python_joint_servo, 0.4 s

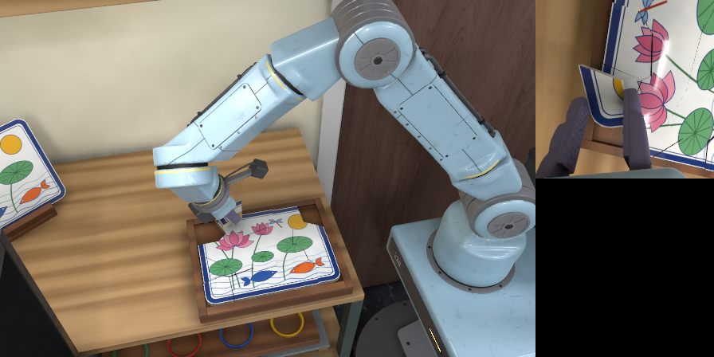R joints 13 35 7 98 -41 82 -44, 509 -110 921, -38 -16 -91, -38 92 0, 33. Torso joints 469. Base. Camera 568 486 1648, -14 -67 -73, -98 21 -1
arm.servo_j([0.235, 0.617, 0.124, 1.711, -0.710, 1.433, -0.762])
arm.gripper.move(0.033)
torso.move(0.469)
base.move(0.000, 0.000, 0.000)

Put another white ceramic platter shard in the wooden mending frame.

arm.servo_j([0.316, 0.549, 0.033, 1.843, -0.384, 1.385, -0.339])
arm.gripper.move(0.028)
